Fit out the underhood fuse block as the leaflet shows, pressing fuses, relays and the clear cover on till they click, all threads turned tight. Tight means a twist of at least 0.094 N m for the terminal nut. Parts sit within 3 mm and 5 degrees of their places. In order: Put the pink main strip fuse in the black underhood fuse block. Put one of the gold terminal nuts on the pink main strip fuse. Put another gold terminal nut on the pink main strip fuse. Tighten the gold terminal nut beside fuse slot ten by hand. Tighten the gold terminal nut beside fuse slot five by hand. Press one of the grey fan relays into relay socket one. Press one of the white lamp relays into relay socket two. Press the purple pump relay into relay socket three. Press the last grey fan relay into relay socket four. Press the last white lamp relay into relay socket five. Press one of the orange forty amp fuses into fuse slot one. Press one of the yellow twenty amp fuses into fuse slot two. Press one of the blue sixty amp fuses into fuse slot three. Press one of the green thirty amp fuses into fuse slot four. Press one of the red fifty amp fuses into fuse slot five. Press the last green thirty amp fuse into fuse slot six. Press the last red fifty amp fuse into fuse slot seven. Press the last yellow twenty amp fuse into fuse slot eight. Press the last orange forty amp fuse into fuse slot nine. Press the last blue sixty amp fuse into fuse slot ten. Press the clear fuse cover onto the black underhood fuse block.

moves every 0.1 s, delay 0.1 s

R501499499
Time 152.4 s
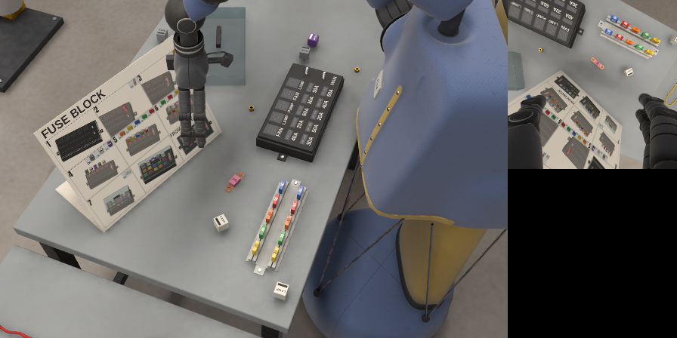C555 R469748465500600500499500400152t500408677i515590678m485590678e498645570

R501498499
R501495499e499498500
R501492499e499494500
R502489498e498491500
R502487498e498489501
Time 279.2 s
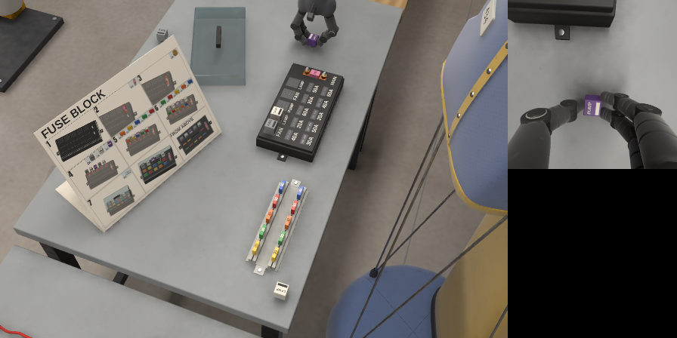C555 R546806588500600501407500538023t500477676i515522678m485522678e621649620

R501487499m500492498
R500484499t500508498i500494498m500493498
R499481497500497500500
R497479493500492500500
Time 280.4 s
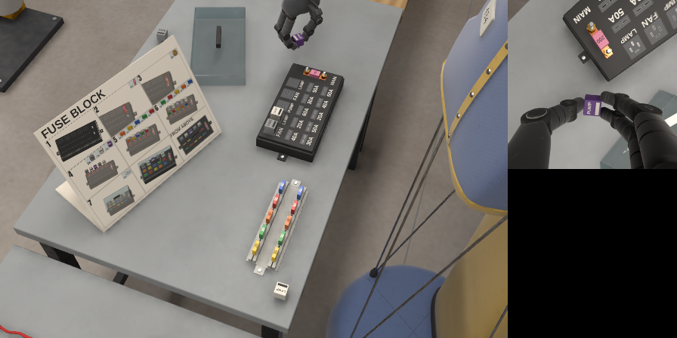C555 R532791569500600500417500444023t500476677i515523678m485522678e610648620

R486498463500453500500
R488498463500453500500e465501494
R490498462500453500500
R492498461500453500500
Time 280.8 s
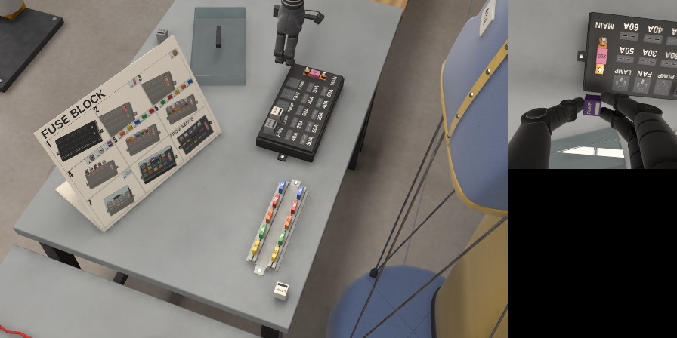C555 R525791553500600500477500403023t500476677i515523678m485522678e593649617

R495499460500453500500
R495498459500453500500e465503489
R497498459500453500500e463500487
R498499462500456500500e466501487
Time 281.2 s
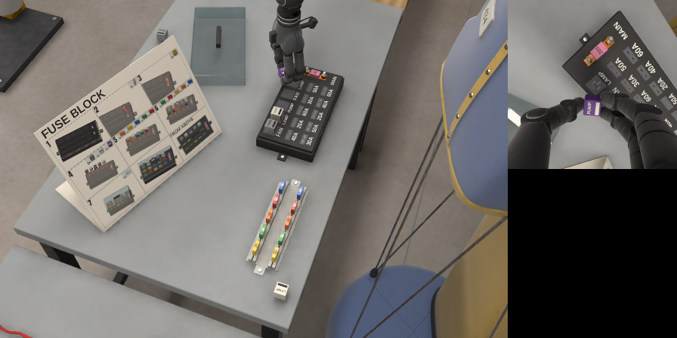C555 R523791535500600500548500412023t500476677i515523678m485522678e576650612

R499501466500461500500e470504487
R499502470500466500500e474505488
R499502477500474500500e481504491
R500503483500482500500e486503493
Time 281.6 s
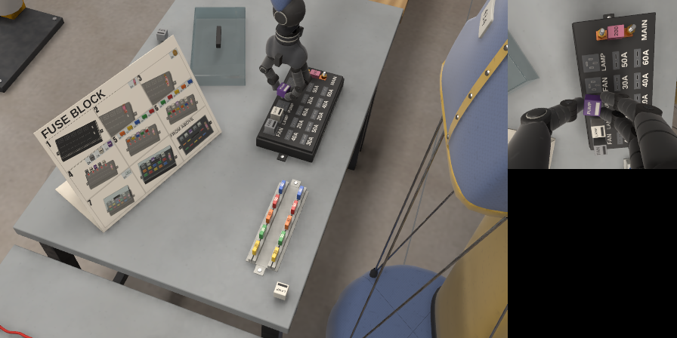C555 R522792521500600500588500453023t500476677i515523678m485522678e561651606

R501503489500489500500
R501502494500494500500
R501500497500497500500
hold
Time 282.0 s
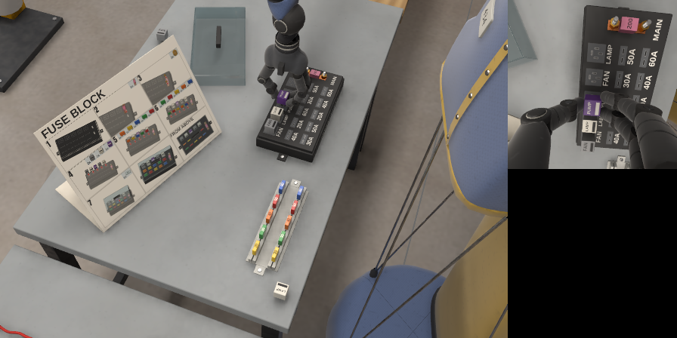C555 R521794517500600500594500467023t500476677i515523678m485522678e555653603

hold
Rt500510496i500492498m500491497
Rt500512496i500491498m500490497
hold
Ri500491497
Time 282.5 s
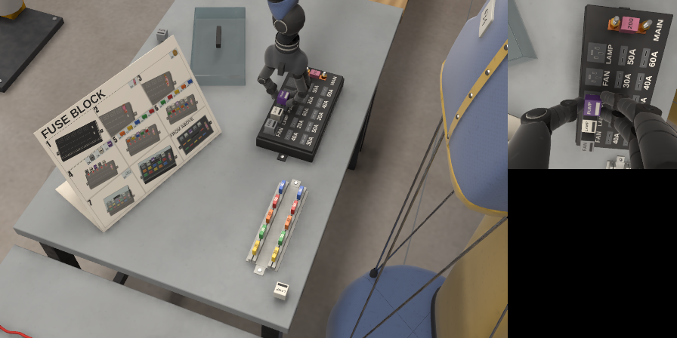C555 R521794517500600500595500468023t500477676i515522678m485522678e555653603

hold
hold
R500500498
R500502498500500501500
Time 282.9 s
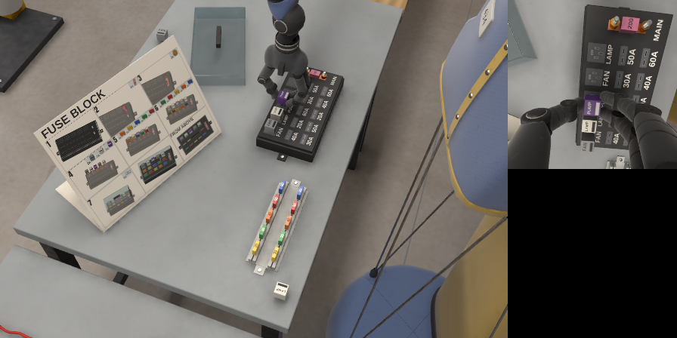C555 R521794517500600500595500467023t500477676i515522678m485522678e555653603

R500503499
R501503499
R501503499
R500503499
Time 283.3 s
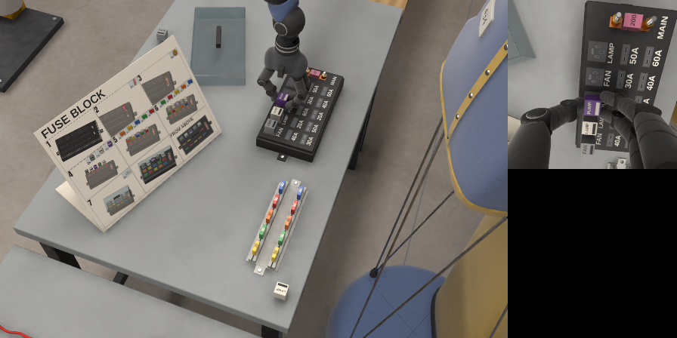C555 R521796517499600500595501467023t500477676i515522678m485522678e555654602

R500502499
hold
hold
R501505499t500517493i500487496m500486495
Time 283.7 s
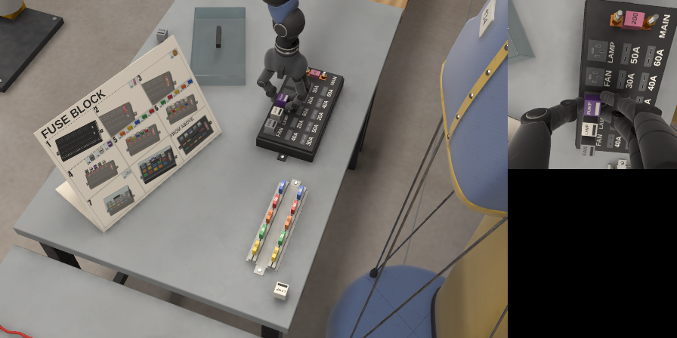C555 R521796517499600500595501467022t500477676i515522678m485522678e555654602

R501510499t500521492i500484495m500483494
R501511499t500521492
R501510499t500520492i500484494m500483494
R501508499i500484495
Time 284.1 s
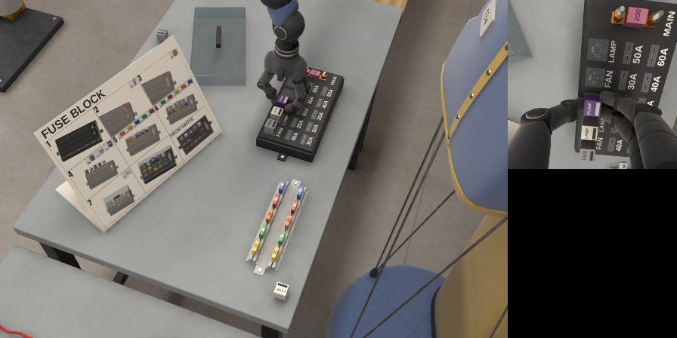C555 R521798517499600500595501468021t500478676i515522677m485521677e554656602

hold
hold
R501502499
R501497499
R501497499
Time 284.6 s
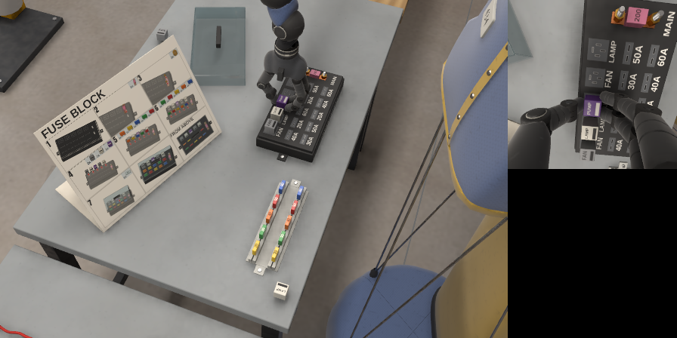C555 R521798517500600500595500468021t500477676i515522677m485521677e555656602

R501497499
hold
hold
R501498499t500511496i500492497m500491497
R501499499t500501500i500500501m500500501
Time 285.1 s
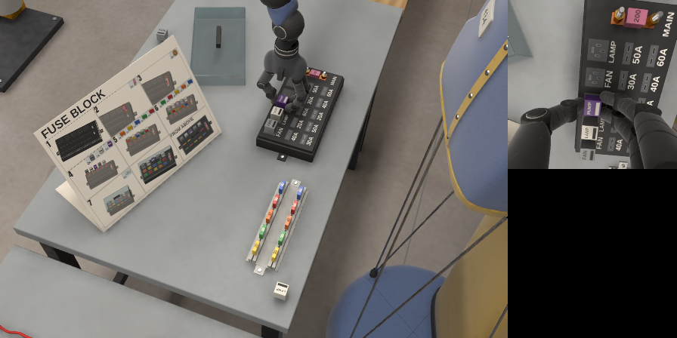C555 R521798517500600500595500467022t500477676i515522678m485522678e555656602

R501499499500500500500t500499500i500502500m500502500
Rt500498500i500503500m500503500
Rt500497499i500504499m500504499
R501498499t500496500i500504500m500504500
R501495499t500497500
R501492498t500498500m500502500
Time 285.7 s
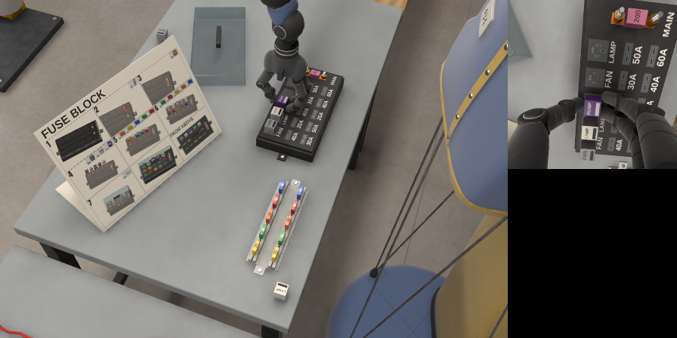C555 R521798517500600500595500467030t500473676i515527678m485526678e555656602

R501488498t500498500e503492503
R500485499t500495500i500504500m500504500
R498484501500501500500i500505500m500505500
R496485503500503500500t500496500i500504500
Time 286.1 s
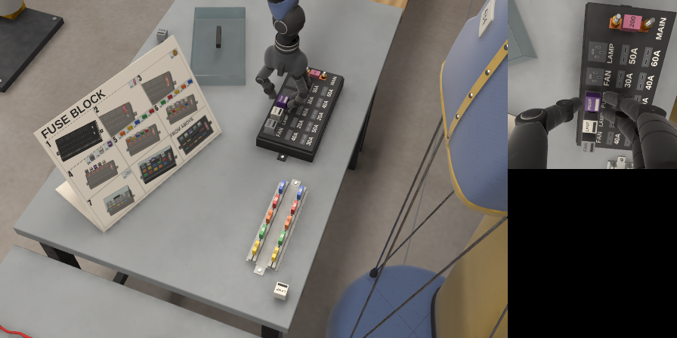C555 R521793517499600500595501467036t500470676i515528678m485528678e555653603

R489488508500505500500
R482492514500508500500
R473497521500512500500
R465500528500516500500e503494501
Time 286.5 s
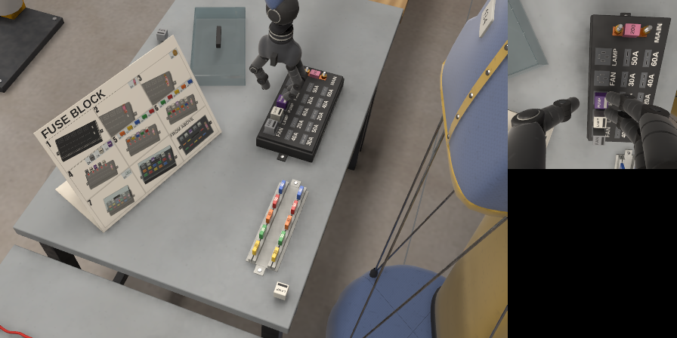C555 R516789521499600500592500460044t500466676i515532678m485532678e558650605

R459501533500519500500
R454501536501521500500
R453502538501521500500
R452501538500521501500
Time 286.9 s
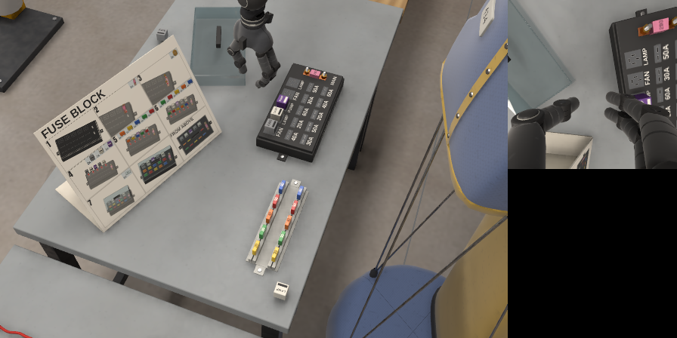C555 R498790536500600500577500436044t500466676i515532678m485533678e558648605

R452501539501522501500e490501495
R452502538501522501500e485501492
R452502537501521501500e483506490
R452501538501522501500e480508488
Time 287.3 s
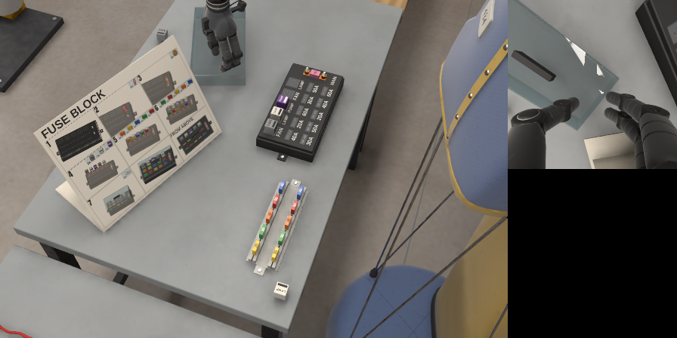C555 R476792553500600499551499414044t500466676i515532678m485533678e553649602

R453502538501522501500e476507485
R453502538501521501500
R452501537501521501500
R454502536501521501500
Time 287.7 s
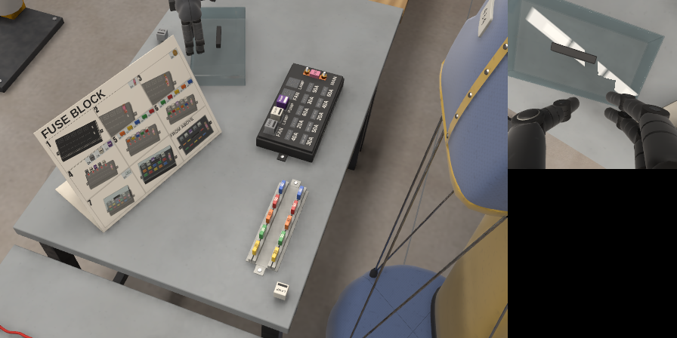C555 R454793571501600499520499402044t500466676i515532678m485533678e543651596

R458501533501519501500
R464501529502517501500
R471500522502514501500
R480500516501510501500
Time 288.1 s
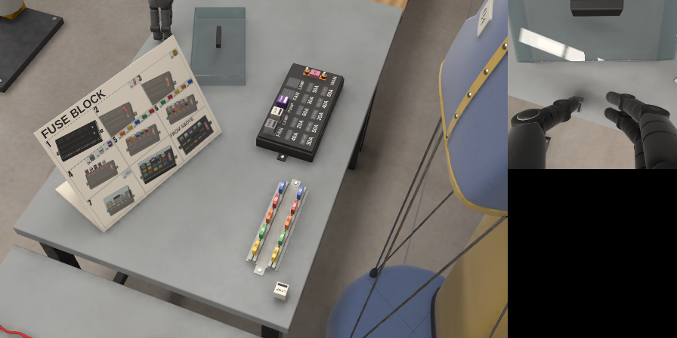C555 R434794587500600499490499401044t500466676i515532678m485533678e531657585

R488499510501506501500
R494499504
hold
R501498499501500500500
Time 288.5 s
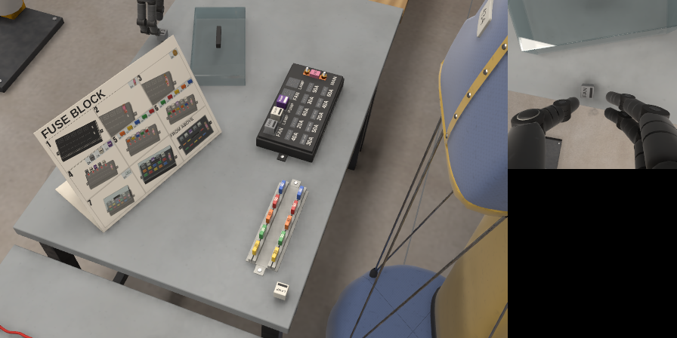C555 R427795593500600499479499402044t500466676i515532678m485533678e525660580

hold
hold
hold
R503502499
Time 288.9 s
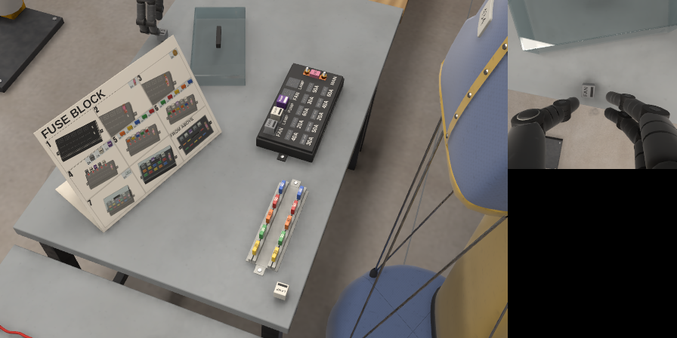C555 R427795593500600500479500402044t500466676i515532678m485533678e525660579

R506506501
R508510502500501500500e497509495
R508514503e498510494
R506515502
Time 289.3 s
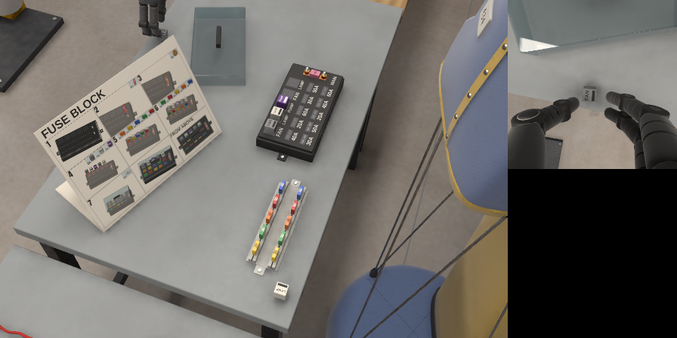C555 R429798593500600500479500402044t500466676i515532678m485533678e526662580

R505515501t500503500i500496500m500496500
R503511500t500502500i500498500m500499500
R502507499t500506499i500495499m500496499
R501502498t500501500i500499500m500499500
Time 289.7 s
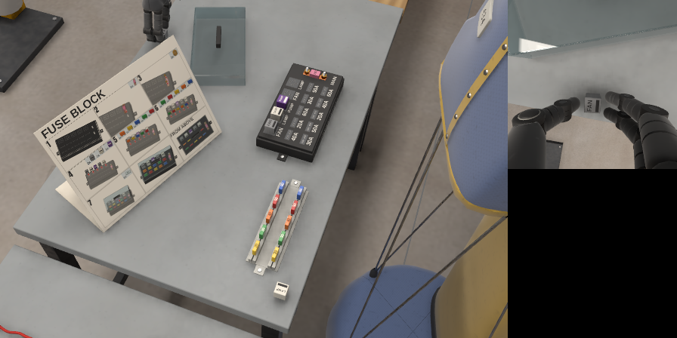C555 R430805595500600500478500402040t500468676i515530678m485531678e525666579

Rt500504499i500496499m500496499
Rt500500501i500500501m500499501
Rt500502500i500499500m500499500
Rt500501501i500498501m500499501
Rt500504500i500495500m500496500
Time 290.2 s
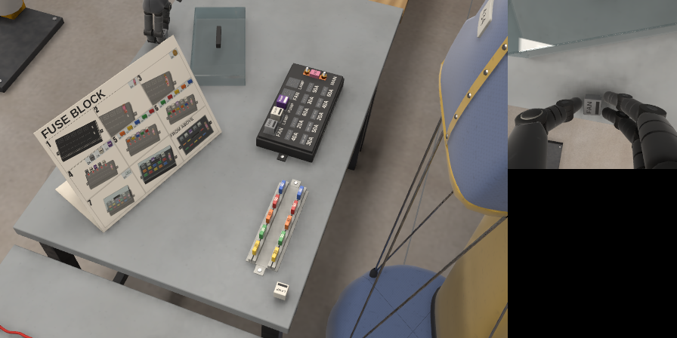C555 R430807595500600500478500402035t500471676i515528678m485528678e525666578

Rm500496500
Rt500504500i500495500m500495500
Rt500504500i500495500m500495500
Rt500499500i500499500m500495500
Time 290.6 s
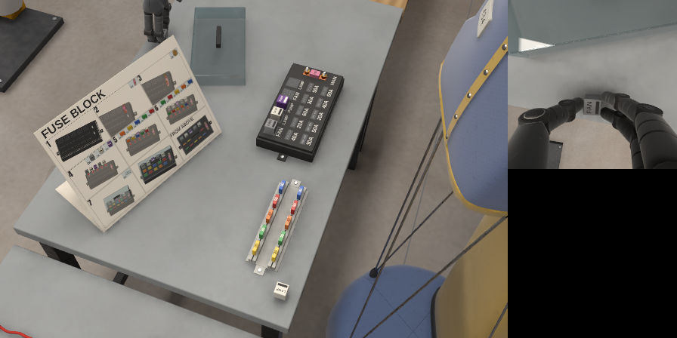C555 R430807595500600500478500402027t500475676i515524678m485524678e525666578

Rt500502499i500498499m500499499
Rt500507498i500495498m500496498
Rt500512496i500492497m500494497
Rt500512496i500491497m500492498
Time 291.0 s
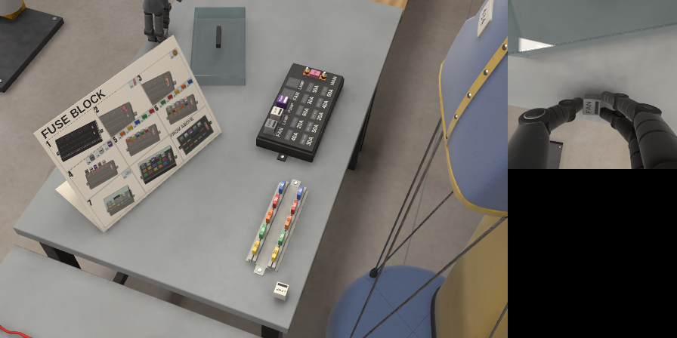C555 R430807595500600500478500402025t500475676i515522678m485523678e525666578

hold
Rm500492498
hold
hold
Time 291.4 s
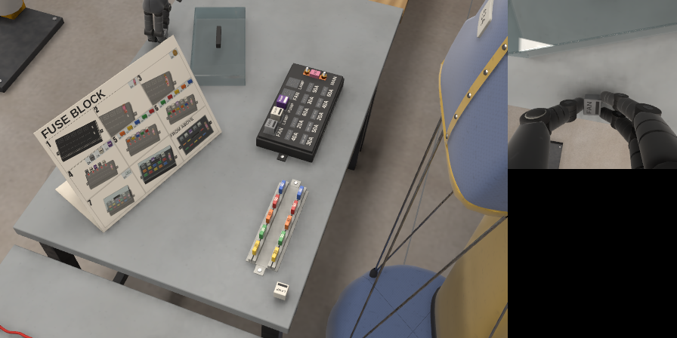C555 R430807595500600500478500402023t500476676i515522678m485522678e525666578

hold
hold
hold
R502497499
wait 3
R502495498t500509497i500492498m500493498
R502491499t500508497i500493498m500494498
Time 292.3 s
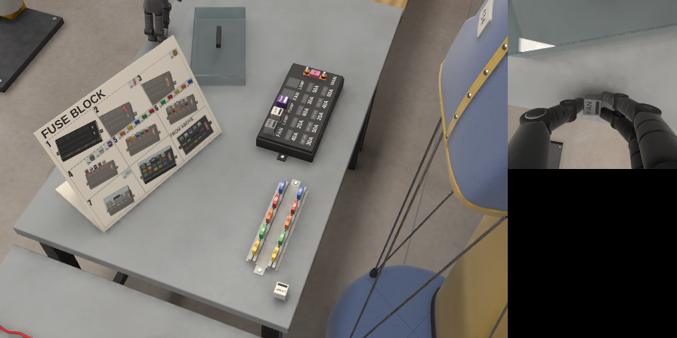C555 R430806595500600500478500402023t500476676i515522678m485522678e525666579

R501487499t500508498
R501483499t500507498i500494498m500495498
R502477499
R504472498t500507498
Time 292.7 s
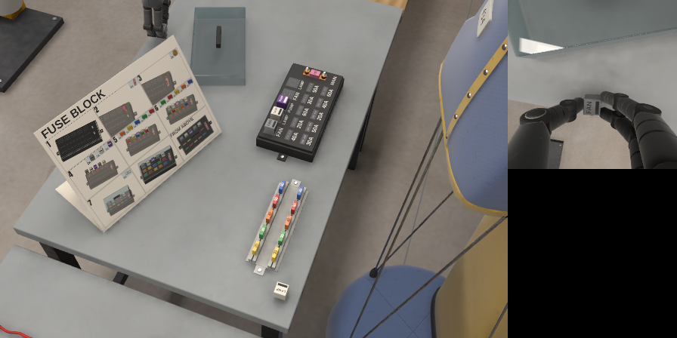C555 R430800595500600500478500402023t500476676i515522678m485522678e527663580

R509470494500497500500m500495499
R515472488500494500500i500495499
R524475483500490500500m500496499e518482517
R533479477500486499500t500506498e522482518
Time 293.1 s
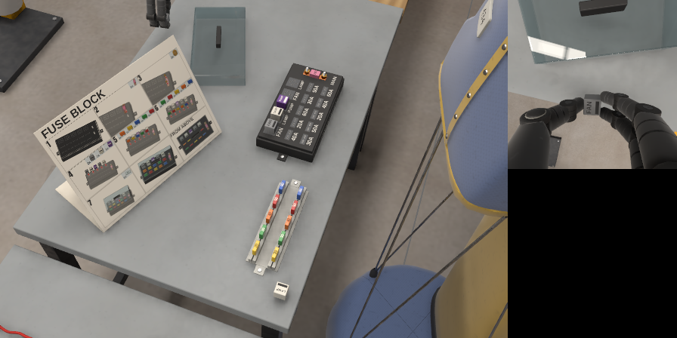C555 R435789591499600500485500401024t500476676i515522678m485523678e533655587

R542485471500483499500e526486520
R548491465499480500500
R553497462499478499500
R555498462499477499500
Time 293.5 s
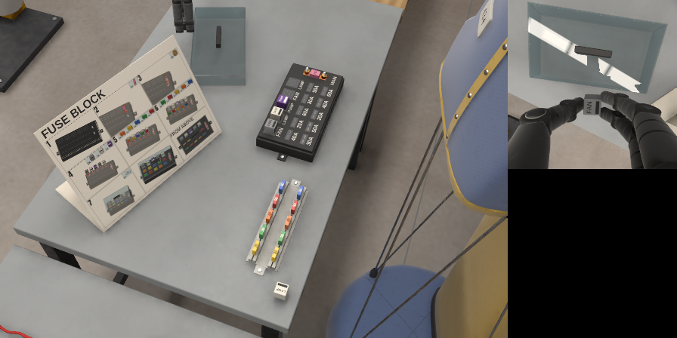C555 R454783578499600501513501401024t500476676i515522678m485523678e547648598

R555500461499477499500e527498515
R555500460499477499500e523497512
R555499460499476499500e523499511
R555499460499476499500e522501510
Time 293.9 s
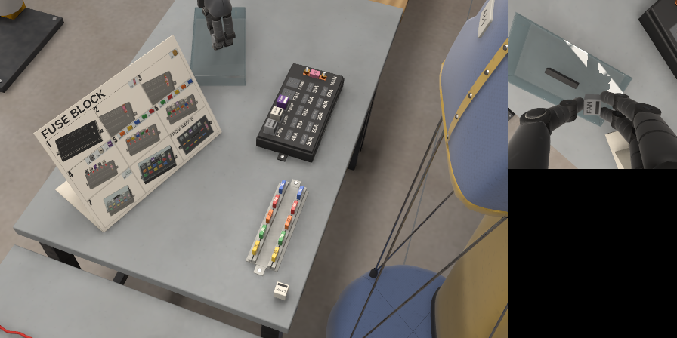C555 R478783561499600500547501412024t500476676i515522678m485523678e560645606

R556500460499477499500e519502508
R555500461499477499500e517502507
R554501461499477499500e513502505
R552503463500478499500
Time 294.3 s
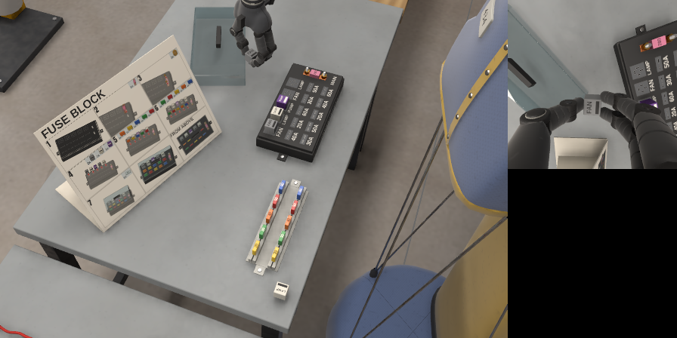C555 R503783544498600500575501434024t500476676i515522678m485523678e569645610

R545508467500481499500
R538512472499484499500
R529514479499488499500
R521514485500492499500
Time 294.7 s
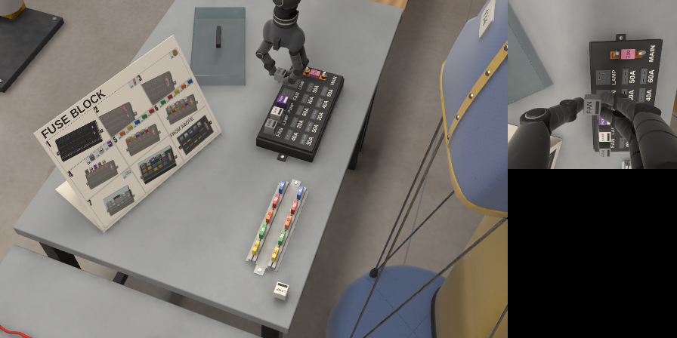C555 R521788531499600499590501457024t500476676i515522678m485523678e571649610

R512512491500495500500
R505510496
Re503500502
R501500499
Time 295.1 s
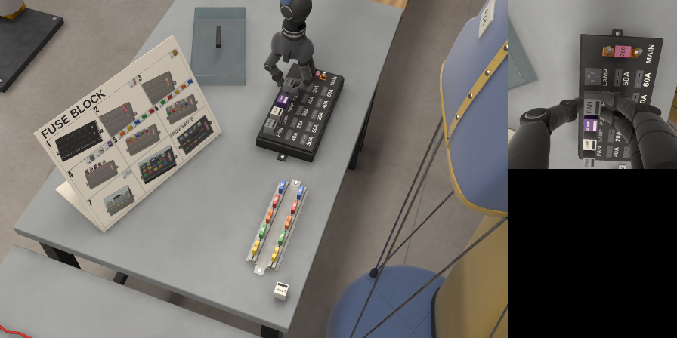C555 R526794528499600500593500463024t500476676i515522678m485523678e570652610

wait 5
R501499498
hold
hold
hold
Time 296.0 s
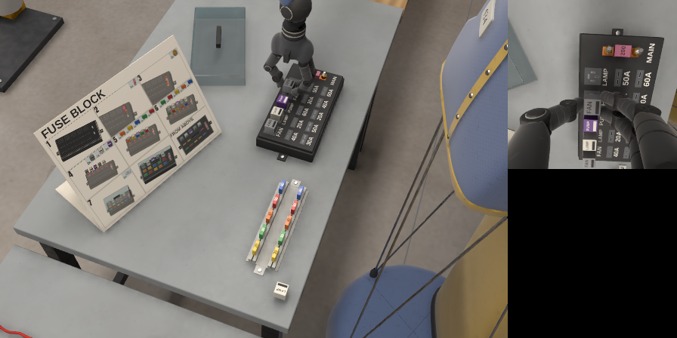C555 R525794528499600499593500463024t500476676i515522678m485523678e569652609

Rt500509497i500492497m500493498
Rt500511497i500491497m500492498
Rt500511496i500490496m500491497
Ri500490497
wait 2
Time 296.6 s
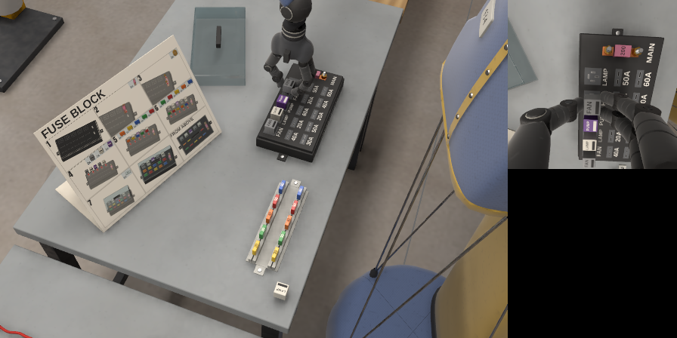C555 R525794528499600499593500463023t500477676i515522678m485522678e569652609

R500500499500500499500
R499502498499500499500
R499503498
R501504499
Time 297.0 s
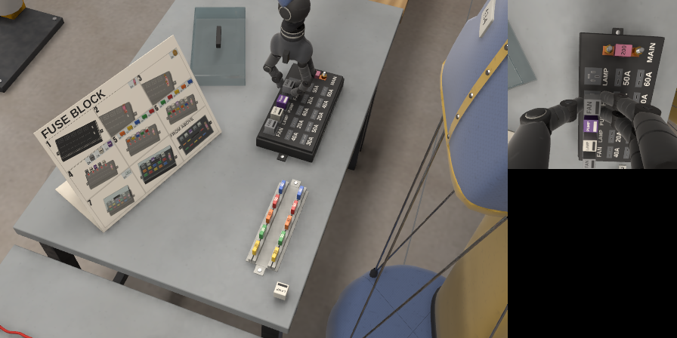C555 R525794527500600499593499463023t500477676i515522678m485522678e568652609

R501503499
R501502499
R501502499
hold
